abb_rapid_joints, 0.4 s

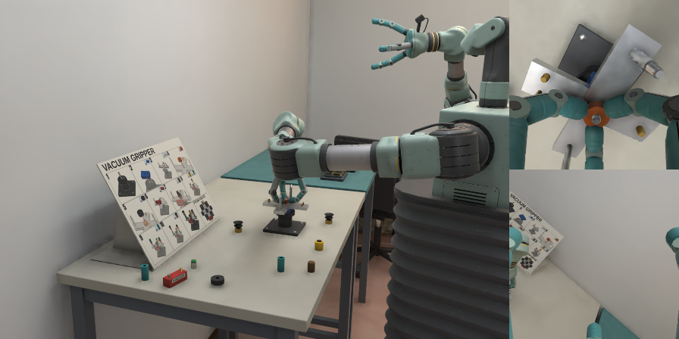R joints 89 59 -19 130 -124 90 -84, 424 -219 561, 82 57 -7, 58 -81 12, 142, tips 0 -82 147, 71 41 147, -71 41 147. L joints 81 17 -77 79 -143 122 97, 563 67 86, 1 0 -100, 19 98 0, 18, tips 0 19 132, 13 -7 132, -14 -8 131. Torso joints 362. Base. Camera -241 1242 538, 60 -76 -24, -78 -62 1
T_ROB_R: MoveAbsJ [88.7,58.9,-18.7,130.3,-123.9,89.9,-84.0], vmax, fine, tool0;
T_ROB_R: g_MoveTo 142.1;
T_ROB_R: Set_thumb [0.0,-81.8,146.7];
T_ROB_R: Set_index [70.7,40.8,146.7];
T_ROB_R: Set_middle [-70.7,40.8,146.7];
T_ROB_L: MoveAbsJ [81.0,16.7,-76.6,79.0,-143.2,122.1,97.4], vmax, fine, tool0;
T_ROB_L: g_MoveTo 17.6;
T_ROB_L: Set_thumb [0.0,18.5,131.6];
T_ROB_L: Set_index [13.4,-7.3,131.5];
T_ROB_L: Set_middle [-14.5,-8.2,131.4];
Set_torso [362.1];
Set_base [0.0,0.0,0.0];

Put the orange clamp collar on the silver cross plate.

T_ROB_R: MoveAbsJ [88.7,58.8,-18.7,130.3,-123.9,89.9,-84.0], vmax, fine, tool0;
T_ROB_L: MoveAbsJ [80.5,16.7,-76.7,78.8,-143.3,121.7,97.4], vmax, fine, tool0;
T_ROB_L: g_MoveTo 2.3;
T_ROB_L: Set_thumb [0.0,11.9,128.1];
T_ROB_L: Set_index [6.1,-2.4,127.1];
T_ROB_L: Set_middle [-6.6,-2.6,126.0];
Set_base [-0.1,0.0,0.0];
